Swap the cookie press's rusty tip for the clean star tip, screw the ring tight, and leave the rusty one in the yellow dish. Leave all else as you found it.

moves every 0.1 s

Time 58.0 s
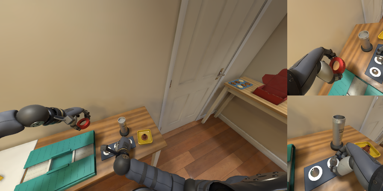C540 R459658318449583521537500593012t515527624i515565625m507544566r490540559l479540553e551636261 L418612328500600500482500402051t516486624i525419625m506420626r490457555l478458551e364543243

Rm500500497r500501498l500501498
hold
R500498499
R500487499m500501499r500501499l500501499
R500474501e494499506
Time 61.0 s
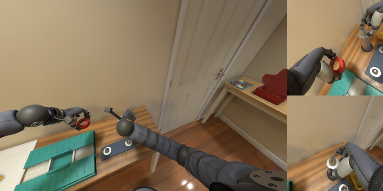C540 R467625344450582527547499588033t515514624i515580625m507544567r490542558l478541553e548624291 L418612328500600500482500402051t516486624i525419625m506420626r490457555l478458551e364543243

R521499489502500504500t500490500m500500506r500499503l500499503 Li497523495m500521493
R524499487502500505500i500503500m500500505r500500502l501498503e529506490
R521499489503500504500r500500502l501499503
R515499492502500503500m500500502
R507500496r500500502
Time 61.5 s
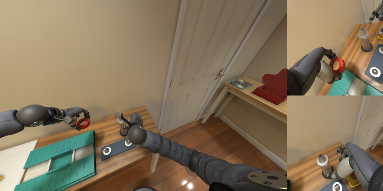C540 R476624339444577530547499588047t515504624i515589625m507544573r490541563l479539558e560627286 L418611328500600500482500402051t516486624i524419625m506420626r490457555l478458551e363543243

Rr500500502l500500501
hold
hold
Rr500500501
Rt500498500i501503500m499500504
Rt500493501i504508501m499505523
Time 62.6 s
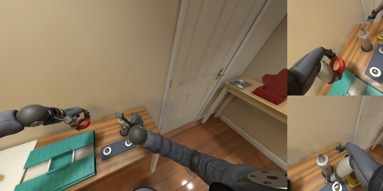C540 R477624338444577530547499588096t515488623i523605624m505601626r490541566l478539559e561627286 L418611328500600500482500402051t516486624i524419625m506420626r490457555l478458551e364543243

Ri501501500
Rm501503500
Rt500504501i500492501m500495500 L501500500500499500500
R501504500501500502500t500512501i500488501m500488500 L507500502500492500500
R501509500503500504500t500514501i500487500m500488500 L514500505500484500500
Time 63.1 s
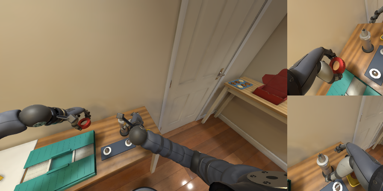C540 R477625339443576531547499588086t515496624i524596625m507598625r490541566l478539559e562627285 L420612328500600500490500401051t516486624i524419625m506420626r490457555l478458551e365543245

R501514500504499506500t500513500i500488500m500488500 L521500507500476500500
R500517501505500507500t500512500i500489500m500488500 L526500509500469501500
R500521501505500509500t500506500i500494500m500494500 L528500511500466501500t502457486e527491557
R500523500506500510500t500505500i500496500m500495500 L528500511500465500500e533492558
R500523500506500510500t500504500m500498500 L528500511500465500500e538495556
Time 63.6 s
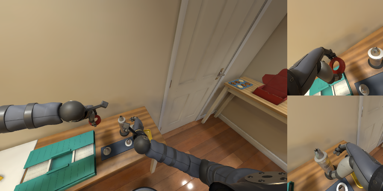C540 R476634339434565537547498588061t515509624i524584625m507586625r490541566l478539559e570630277 L432612332500600500540500408051t515486624i524419625m506420626r490457555l478458551e375540269

R498523500506500510500t501513499i500494500m500494499r500500498l500501499 L528501510500465500500e543498553
R495523502506499510500t500504500i500498500m500498500r500499500l500501500 L528501510500465500500e546500548
R491522505506499509500t500498500i500501500 L528501510500464500500
R485517508504500506500l501500501 L528500510500465500500
R480511510502500503500t500496500r500500501e482502504 L528500510500465500500e548502532
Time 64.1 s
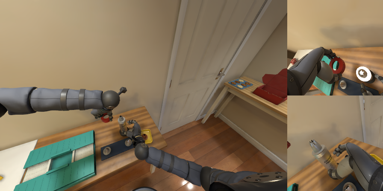C540 R470645342424549543547496588055t515512624i524582625m506582625r490540566l479539559e571632270 L448612338500600500590500457051t514486624i524419625m506420626r490457555l478458551e399541293

R480506510e482500509 L527501510500465500500e553490527
R484503509 L527500511500465501500e553490522
R488501506 L527500510500467501500e545502517
R491500505 L526500509500469500500e540506513
L520501507500475499500e533503509
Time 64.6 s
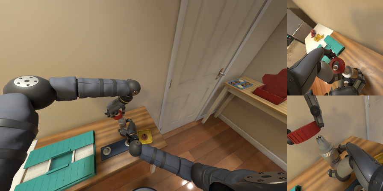C540 R463647346424549543547496588056t515511624i524582625m506582625r490540566l479539560e563632274 L463613343500600499599500516051t514486624i524419625m506420626r490457555l478458551e424540304

R498500500 L513500505501482500500e523501505
L506500503501490500500e511501502
hold
hold
hold
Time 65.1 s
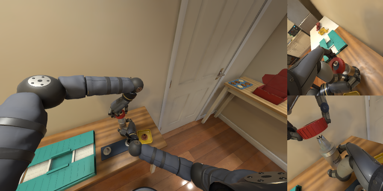C540 R463647346424549542547496588056t515511624i524582625m506582625r490540566l479539560e563632274 L465613345500600500596500529051t514486624i524419625m506420626r490457555l478458551e431541306

L500499500
Lt505457486
hold
L500499500
L500499500
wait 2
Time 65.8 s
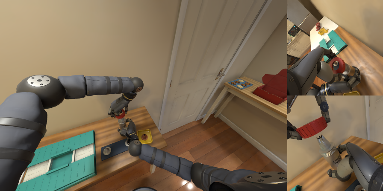C540 R463647346424549542547496588056t515511624i524582625m506582625r490540566l479539560e563632274 L465612345500600500596500528051t516486624i524419625m506420626r490457555l478458551e431541305

R499500501 L500509500
L499519500
R499499501 L499525500
R499499501t500505500i500496500m500496500 L500525500
Rt500513500i500488500m500488500 L500520499
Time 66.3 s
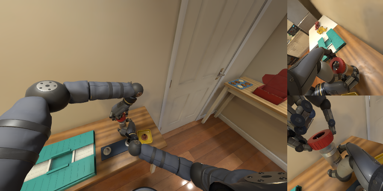C540 R463647346424549542547496588055t515512624i524582625m506582625r490540566l479539560e562632274 L465622345500600500596500528051t516486624i524419625m506420626r490457555l478458551e432546306

R499500500i500488500m500488500 L500514499
Rt500511500i500488500m500488500 L500510500
R499499500t500497500i500488500m500501500 L500509500
Rt500505499i500497499m500495498
Rt502523494i499492497m499489495r500501498l500500498
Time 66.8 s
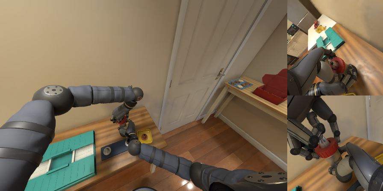C540 R463647346424549543547496588036t515519625i524567626m507572626r490540566l479539560e562632274 L465627345500600500596500528051t516486624i524419625m506420626r490457555l478458551e432550307

R498500500t504539486i498487494m499482493r500500497
R498500502t504541483i498483494m499480492r500500497l501500497 L500501500
R498500502i498483494m499478492r500500497
R498499502t503537485i498484495r500500497l501501498
Rl500500498
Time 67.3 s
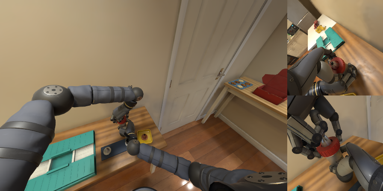C540 R461647347424549542546496588027t516526623i524565624m506571625r490540562l479539556e560632275 L465627345500600500596500528051t516486624i524419625m506420626r490457555l478458551e432550307

Rr500501497l500500498
hold
Rr500501497l500501498
hold
hold
Rr500501498l500501498 L500501499500504500500
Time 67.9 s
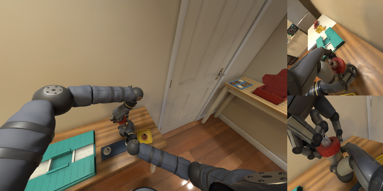C540 R461647347424549543546496588025t516526623i524563624m506569625r490542558l479541553e560632275 L465627345500600500596500528051t516486624i524419625m506420626r490457555l478458551e432550307

L500501499500511500500
L499501500500524500500e493488498
R501499500 L499501500500537500500
L499502499500547500500
L499502499499553500500e466494491
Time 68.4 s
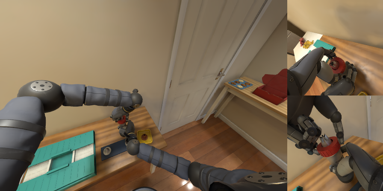C540 R461647347424549543547496588024t516526623i524563623m506568625r490544556l478542551e560632275 L465627345500600500598500478051t516486624i524419625m506421625r490457555l478458551e426544305

L498502500500556500500e458503488
L498502500500557500500
L499502500500557500500t502457486m501520494
L499502500501557500500e461490479
L500502500501556500500
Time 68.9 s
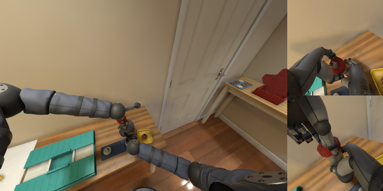C540 R461647347424549543547496588024t516526623i524563623m506568625r490544556l478542551e560632275 L465627345500600499531499405051t516486624i524420625m507420626r490457555l478458551e405541297

Rt501536484i498488496 L500502500500556500500e467488477
L499502500500555500500
L500502499500552500500e494476489
L501502500501538499500
L501501500501522499500
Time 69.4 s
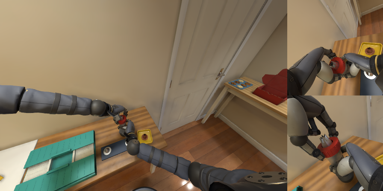C540 R461647347424549543547495588024t516527623i524563623m506568625r490544556l478542551e561632275 L465627345500600500445499417051t515486624i524419625m507420625r490457555l478458551e398531290

L501501500500513500500
L500502500500510500500
L499502499499510500500e516485504
L500501500500510499500
L501502501501509499500
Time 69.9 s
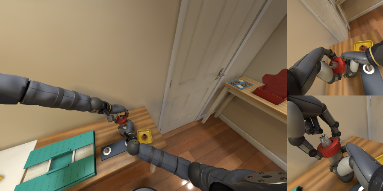C540 R461647347424549543547495588024t516527623i524563623m506568625r490544556l478542551e560632275 L465627345500600500428499430051t514486624i524419625m507420625r490457555l478458551e404524291

L499501500501509500500
L499501500500510500500
L499501500500510499500t505457486e476534493
R500499499499500501500 L500501500500510499500
L501501500500514500500e484535494
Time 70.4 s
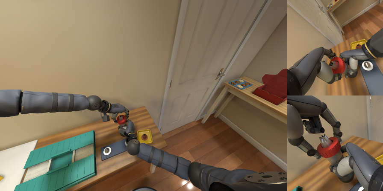C540 R461647347424549543547496588024t516526623i524563623m506568625r490544556l478542551e560632275 L465628345500600500417500444051t515486624i524419625m507420626r490457555l478458551e393539288

L501501500500524500500e485550494
R500499500e500499502 L500501500500532499500e491558497
Rt501535485i498488497m499481491 L499501501500538499500e503552502
L500502501500546499500
L502502499499553499500
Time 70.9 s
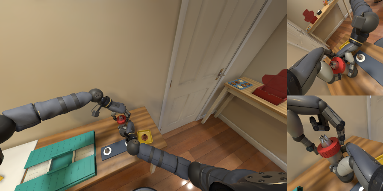C540 R461647347424549543547496588024t516526623i523563624m506568625r490544556l478542551e561632275 L465628346499600500400499501051t515486624i524419625m507420625r490457555l478458551e393563289

L502502499499556500500e543512527
L502502500500557500500
L501502500500557500500e553499526
Rt500535485 L500502499499556500500e555494524
Rt500533487i498489497m500482492 L500501499499554501500
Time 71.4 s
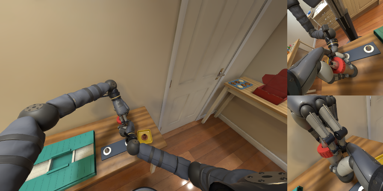C540 R461647347424548543547496588024t516526623i523563624m506568625r490544556l478542551e560632275 L465627345501600501449500586051t515486624i524419625m507420625r490457555l478458551e418564303

Rt500536485i498488496m500481491 L501501499499548501500t503471494i498515498m499514497
L500501499499535501500t501493500i499504500m500503500
L499501499500520501500t500501500i500499500m500499500e514496503
L498501500500501501500t499502500i500497500m501497500
L498500500500484500500t500502500i500496500m501496500
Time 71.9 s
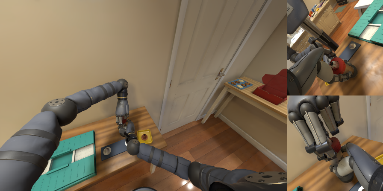C540 R461647347424548543547496588024t516526623i523563624m508567625r490544556l478542551e560632275 L465628345500600500496500600056t515489624i524418625m507418626r490457555l478458551e429563306

L498500499500467500500t500505500i500495500m500495500r500500501l500500501e474501494
Rt500535486m498482492 L499499499500455500500t500508500i500493500m499493500r500503503l501501504
Rt498528490i499493498m498486494r500499499 L499498499500448500500t500505500i500497500m499497500r500501505l500501503
Rt498524492i499494499m498487495 L499498500500445500500t500501500i499500500r500503505l500501504e448501479
Rt498525492 L500499500500444500500t500498500i500502500r500500506
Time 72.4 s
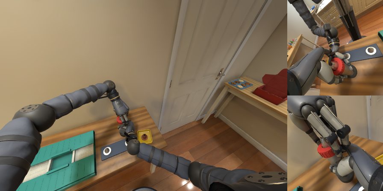C540 R461647347423548542547496588025t515526623i523563624m507568625r490544556l478541551e561632275 L465628345499600500426499567069t515496624i524412625m507412626r490459560l478459554e410564299

Rt498526491i499493498m499486494r500499500 L501499499500443499500i500501500l501502504e449495471
Rt499529490i499491497 L501499499501443499500r500499503
Rt498526492i499493498m499487494 L500498499501446499500r500500502l501501503e463479474
L501498499501455499500
Re500501500 L501499500500464500500r500500501e489470491
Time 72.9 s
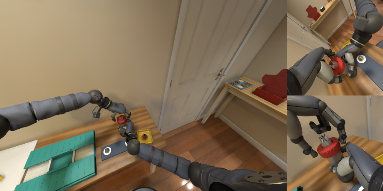C540 R461647347423548542547496588025t515526623i523563624m507568625r490544556l478541551e561632275 L465628345499600500403499477067t515494624i524413625m507412626r490460565l479461559e390557287

L501500500500468500500
L501499500500470500500
L501499499500473499500e505473501
L501500499500475500500e500490499
L500500499500475500500e495509497
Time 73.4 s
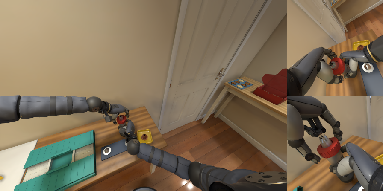C540 R461647347423548542547497588025t515526623i523563624m507568625r490544556l478541551e560632275 L465628345500600500427499431067t515494624i524413625m507412626r490460566l479461559e389543287

L499500500500472500500
L499500500500466500500
L500499501501461500500
L501499501501455500500e514517513
L501500501500449500500
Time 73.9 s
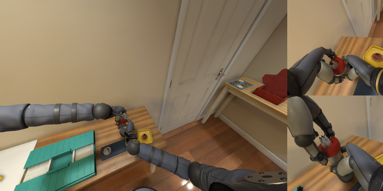C540 R461647347423548542547496588025t515526623i523563624m507568625r490544556l478541551e561632275 L465628345500600500475500403067t515494624i524413625m507412626r490460566l479461559e391553288

L501500501500445500500e536513526
L501500501500444501500
L501500500500443501500e544514525
L501501499499443501500
L501500499499444501500e542515517
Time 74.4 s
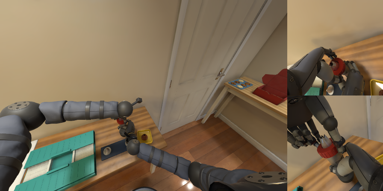C540 R461647347423548542547496588025t515526623i523563624m507568625r490544556l478541551e560632275 L465628345501600501576500435067t515494624i524413625m507412626r490460566l479461559e410561300

L500501499499444500500e543501516
L500500499499447500500t500495500i500505500m500505500e537489513
L500499499499452501500e533484510
L501499500500463501500t500495500i500505500m500505500e524488506
L500499501500476500500t500495500i500505500m500506500e516491504
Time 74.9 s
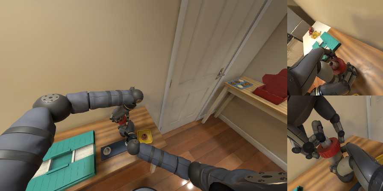C540 R461646347423548542547497588025t515526624i523563624m507568625r490544556l478541551e560632275 L465627345500600500598500518058t515490624i524417625m507417626r490460566l479461559e428557306

L499500499500488500500t500501500i500505500m500506500
Lt500499500i500501500m500501499
L500500499t501483498i499506499m499507498r500500499l500500499
Lt503465493i498513498m499514496r500500497l500500497
Lt504456487i498520496m499520494l501500497
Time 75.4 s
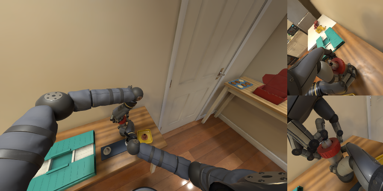C540 R461646347423548542547496588025t515526624i523563624m507568625r490544556l478541551e561632275 L465627345500600500596500528053t515488624i524420625m506419625r490460565l479461558e430556306

Rt499530489i499492498m499485493 L500499500500502500500t504458488m500521494r500500497
Rt500534487i499490497m499483492 L500499500500507500500t504457487i498523495m500523493r500500497l501499498
Rt500532487i499491497 L499499500500517500500l501499498
Rt498525491i499495499m499487494 L500500500500530500500r500500497l500500498e487486497
Rt498527490i499494498m498486493 L500500500500542500500l500500498
